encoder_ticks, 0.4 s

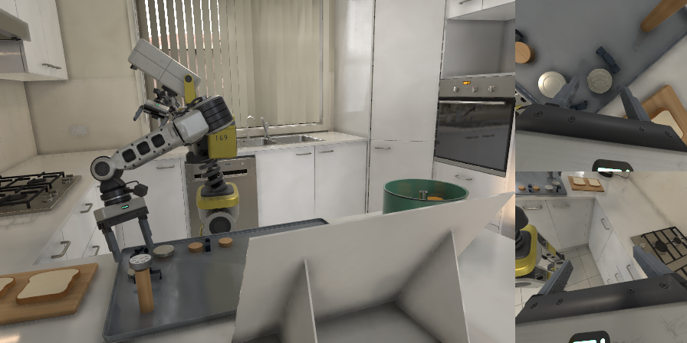R joints -9 62 59 135 -50 92 -47, 260 -256 309, 33 76 -56, 91 -11 40, 110. L joints 58 115 -81 113 -100 80 136, 173 581 65, -24 24 -94, 71 70 0, 76. Torso joints 462. Base. Camera -42 1377 430, -12 -97 -23, -99 13 -4
1951,2752,2720,3582,1480,3092,1514,110,2711,3358,1123,3330,909,2961,3601,76,462,0,0,2048

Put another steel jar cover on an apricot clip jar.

1951,2752,2720,3582,1480,3092,1514,110,2685,3334,1055,3301,879,2874,3615,76,462,0,0,2048
